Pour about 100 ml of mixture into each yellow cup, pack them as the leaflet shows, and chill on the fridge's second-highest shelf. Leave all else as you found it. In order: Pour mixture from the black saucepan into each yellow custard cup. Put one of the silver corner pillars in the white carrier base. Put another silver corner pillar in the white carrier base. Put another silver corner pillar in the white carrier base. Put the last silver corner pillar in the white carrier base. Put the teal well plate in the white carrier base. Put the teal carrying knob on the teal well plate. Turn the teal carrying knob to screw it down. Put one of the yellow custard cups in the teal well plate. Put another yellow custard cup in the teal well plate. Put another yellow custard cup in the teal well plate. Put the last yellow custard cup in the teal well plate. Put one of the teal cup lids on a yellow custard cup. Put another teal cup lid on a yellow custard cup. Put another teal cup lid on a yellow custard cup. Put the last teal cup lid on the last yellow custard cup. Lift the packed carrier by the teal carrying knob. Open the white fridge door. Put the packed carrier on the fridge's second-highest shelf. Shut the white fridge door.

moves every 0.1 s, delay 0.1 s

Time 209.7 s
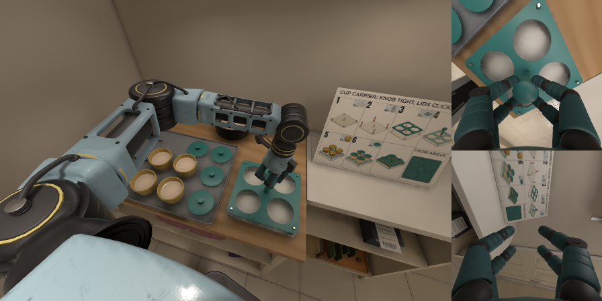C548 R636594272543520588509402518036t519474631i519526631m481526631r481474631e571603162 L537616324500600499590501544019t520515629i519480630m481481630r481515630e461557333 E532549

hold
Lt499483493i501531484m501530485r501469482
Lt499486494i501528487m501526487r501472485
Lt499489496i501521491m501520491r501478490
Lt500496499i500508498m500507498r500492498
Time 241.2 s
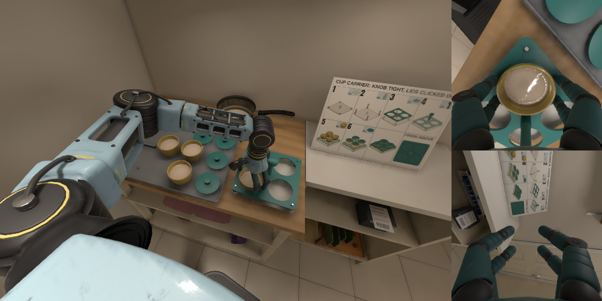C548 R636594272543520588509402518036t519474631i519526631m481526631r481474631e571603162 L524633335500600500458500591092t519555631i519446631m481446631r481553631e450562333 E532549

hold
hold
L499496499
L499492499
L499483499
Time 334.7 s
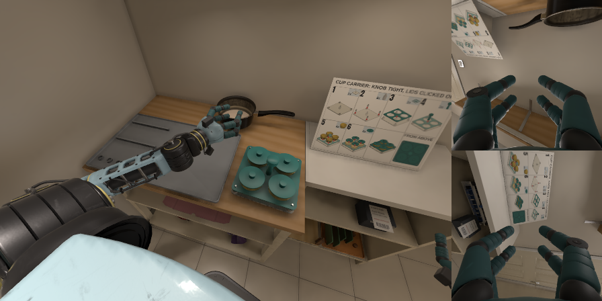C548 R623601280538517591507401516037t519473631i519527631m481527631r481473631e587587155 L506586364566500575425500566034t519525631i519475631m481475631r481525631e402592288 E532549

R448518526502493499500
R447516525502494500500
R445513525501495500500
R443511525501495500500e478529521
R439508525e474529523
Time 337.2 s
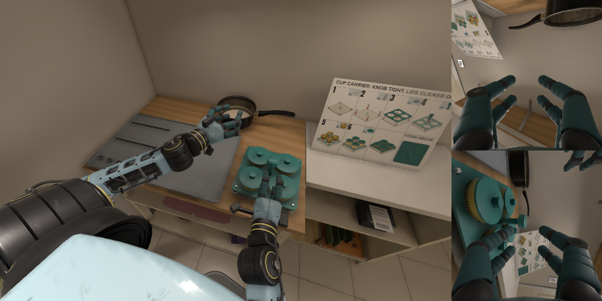C548 R534611317528514595504401513037t519473631i519527631m481527631r481473631e533615191 L506586364566500575425500566034t519525631i519475631m481475631r481525631e403592287 E532549

R501500498
R502500498
R503500498
hold
hold
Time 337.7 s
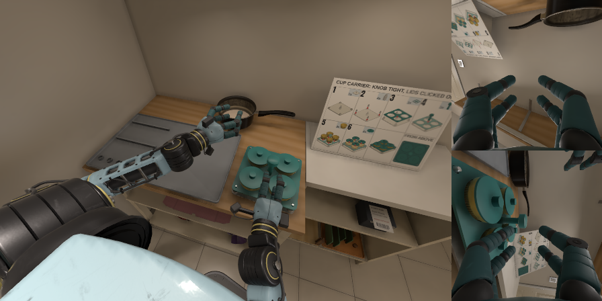C548 R535611317528514595504401513037t519473631i519527631m481527631r481473631e534615190 L506586364566500575425500566034t519525631i519475631m481475631r481525631e403592287 E532549

hold
hold
R501501503
R502503508
R505506516
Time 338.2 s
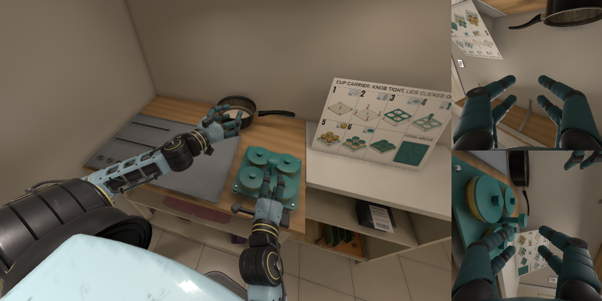C548 R535612318528514595504401513037t519473631i519527631m481527631r481473631e534616192 L506586364566500575425500566034t519525631i519475631m481475631r481525631e403592287 E532549

R507509523500499500500e511507524
R508510527e518509529
R508510528e519508530
R509508528e518506531
R509506528e519505531
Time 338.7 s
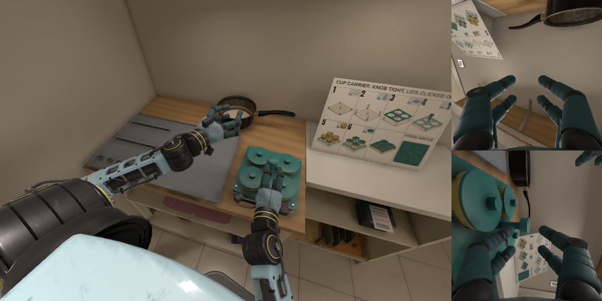C548 R537615328528513595504401513038t519473631i519527631m481527631r481473631e539618203 L506586364566500575425500566034t519525631i519475631m481475631r481525631e403592287 E532549

R509505529e517503532
R509504529e517501532
R508503523e516499526
R506502516e514499519
Re509499510
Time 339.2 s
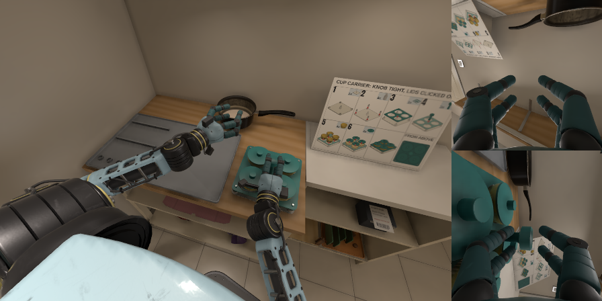C548 R541617340528513595504401513038t519473631i519527631m481527631r481473631e545619213 L506586364566500575425500566034t519525631i519475631m481475631r481525631e403591287 E532549

hold
hold
Rt500505500i500495500m500495500r500505500
hold
R501500500t500505500i500494500m500495500r500505500
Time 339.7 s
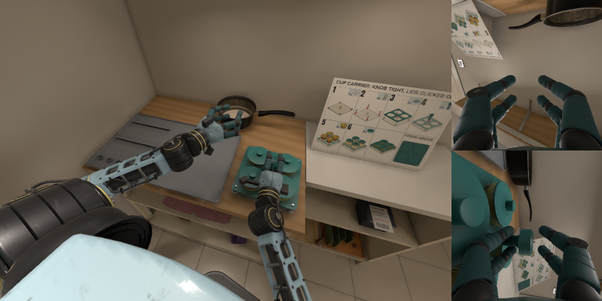C548 R541618342527514595504401514034t519475631i519525631m481525631r481475631e547619216 L506586364566500575425500566034t519525631i519475631m481475631r481525631e403592287 E532549

Rt500505500i500494500m500495500r500505500
Rt500505500i500494500m500495500r500505500
Rt500505500i500494500m500495500r500505500
Rt500505500i500494500m500495500r500505500
Rt500505500i500499500m500494500r500505500
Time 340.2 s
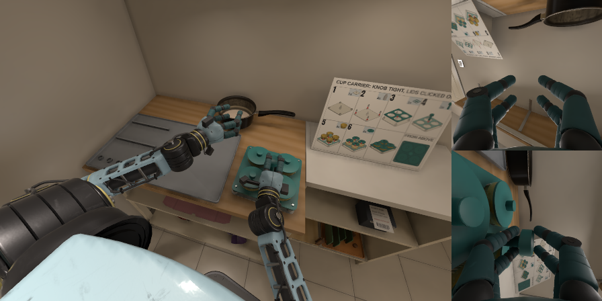C548 R542618342527514595504401513020t519482631i519518631m481519631r481481631e547619216 L506586364566500575425500566034t519525631i519475631m481475631r481525631e403592287 E532549

Rt500506500m500500499r500505500
Rt500506497i500489496m500491496r500508497
R500499499t500515493i500472487m500474488r500523489
Rt500524486i500460475m500461476r500535478
Rt500526485i500459472m500460474r500537475
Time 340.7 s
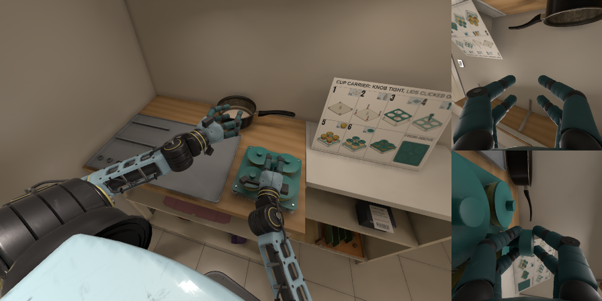C548 R541618342527514595504401513013t519486631i519516631m481516631r481486631e547619216 L506586364566500575425500566034t519525631i519475631m481475631r481525631e403592287 E532549

hold
Ri500461473 L500499498
hold
hold
R500494497
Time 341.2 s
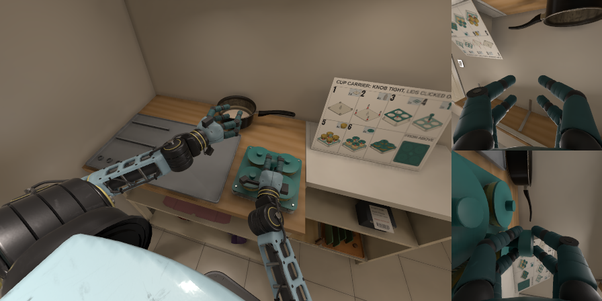C548 R541618342528514595503401513012t519487630i519515631m481515631r481486631e547619216 L506586364566500575425500566034t519525631i519475631m481475631r481525631e403592287 E532549

R500489498
R500479498
R500468498
R502461496
R505460493
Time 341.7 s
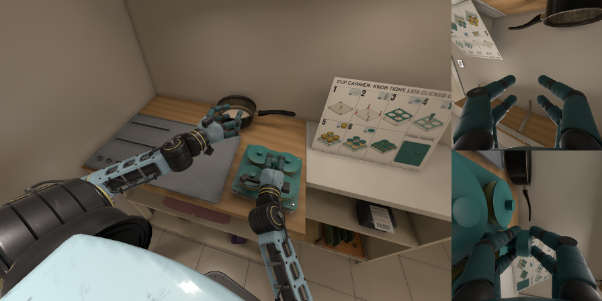C549 R541612342527515595504401514011t519484631i519512630m481512630r481482631e546618216 L506586363566500575425500566034t519525631i519475631m481475631r481525631e402591286 E532549

R511468489i500465475m500466476r500541473
R518475485501501500500
R525485480
R531490477501502500500e520504483
R534493474e523504479
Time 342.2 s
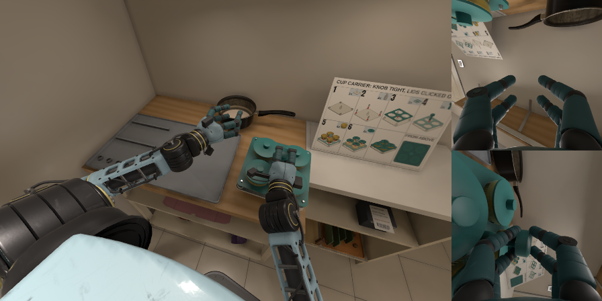C549 R548603337528515595504401514011t519484631i519511630m481511630r481482631e551620213 L506586363566500575425500566034t519525631i519475631m481475631r481525631e402591286 E532549

R535494474501502500500e524503478
R535494474501502499500e523501477
R535495474501502499500e522499476
R535494473e522498475
R535494473501502500500e523497475
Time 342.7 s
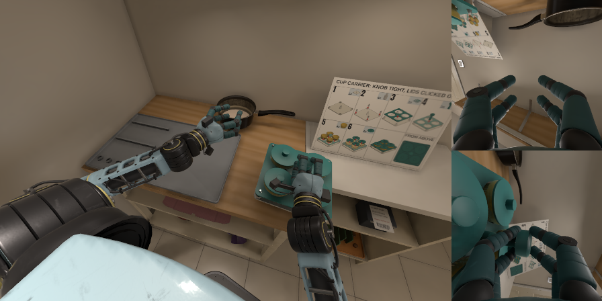C548 R563602327530515594504401514011t519484631i519511630m481511630r481482631e561620202 L506586363566500575425500566034t519525631i519475631m481475631r481525631e402591286 E532549

R535494473501502500500e523496475
R535494473501503500500e523494475
R536494473e523492474
R536494473e523490473
R535494473501502500500e522488473
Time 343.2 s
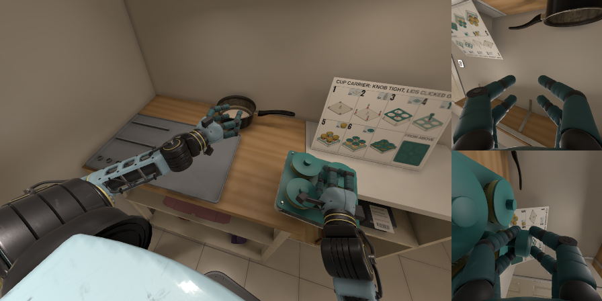C548 R576601317532515594505401514011t519484631i519511630m481511630r481482631e569618193 L506586363566500575425500566034t519525631i519475631m481475631r481525631e402591286 E532549

R535494473501502499500e522487473
R535494474501503499500e521485473
R535494474e520484473
R535494474e518482473
R535494473501502500500e516480472
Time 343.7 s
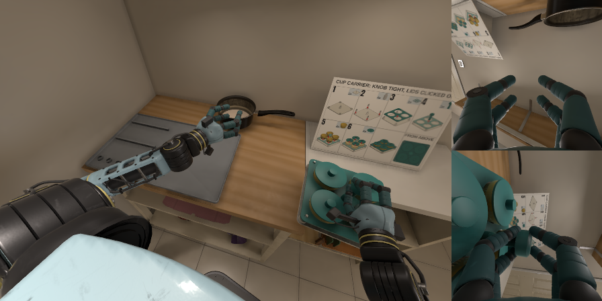C548 R592600306534514593504401513011t519484631i519511630m481511630r481482631e580610179 L506586363566500575425500566034t519525631i519475631m481475631r481525631e402591287 E532549

R535494473501503500500e515479473
R534494473e513478474
R533494475e511479476
R531495476501502499500e509479478
R525495481
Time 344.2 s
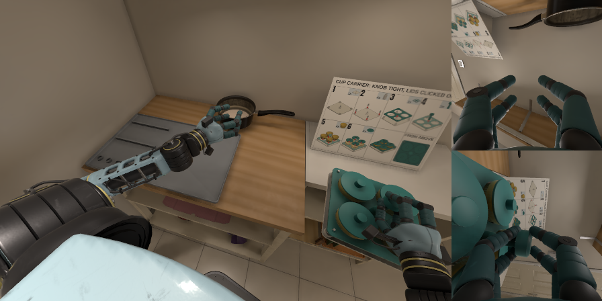C548 R607600295536514592505401513011t519484631i519511630m481511630r481482631e585601167 L506586364566500575425500566034t519525631i519475631m481475631r481525631e401591287 E532549

R517495486
R509495492
R503495496500501500500
hold
hold
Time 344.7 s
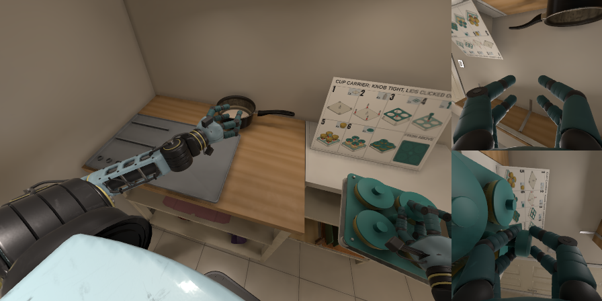C548 R614599291537514592505401513011t519484631i519511630m481511630r481482631e587597164 L506586364566500575425500566034t519525631i519475631m481475631r481525631e401591287 E532549

hold
hold
hold
R496495498
hold
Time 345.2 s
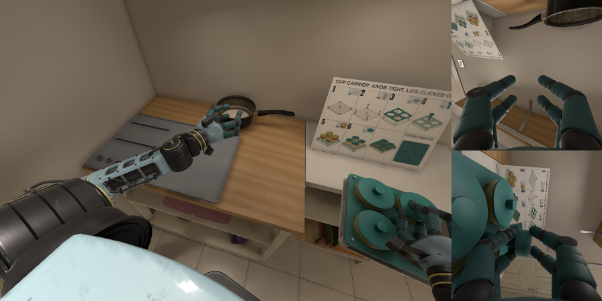C548 R614599291537514592505401513011t519484631i519511630m481511630r481482631e587597164 L506586364566500575425500566034t519525631i519475631m481475631r481525631e401591287 E532549

R496495498
hold
hold
hold
hold
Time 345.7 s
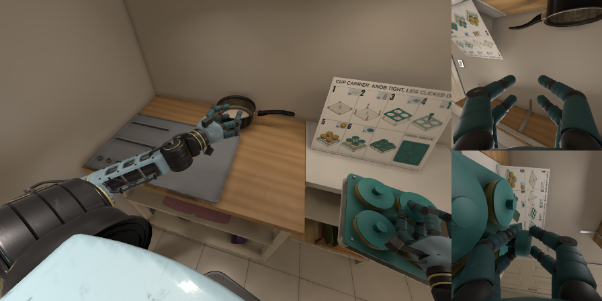C548 R613599291537514592505401513011t519484631i519511630m481511630r481482631e586597164 L506586364566500575425500566034t519525631i519475631m481475631r481525631e401591287 E532549

hold
hold
hold
R498492498e500496501 L498495499e501497500
R498484498e500489501 L498488499e501489500
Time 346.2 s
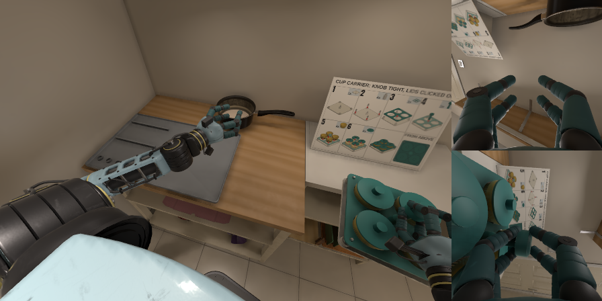C548 R613599291537514592505401513011t519484631i519511630m481511630r481482631e586597164 L506586364566500575425500566034t519525631i519475631m481475631r481525631e401591287 E532549

R498474498e501480501 L498478499e500480501
R498466499e504473501 L498470498e499472503
R498463499e505470501 L497466498e499469504
R498465499e504471501 L498468499e499470503
R498468498e502472501 L498471499e500472502
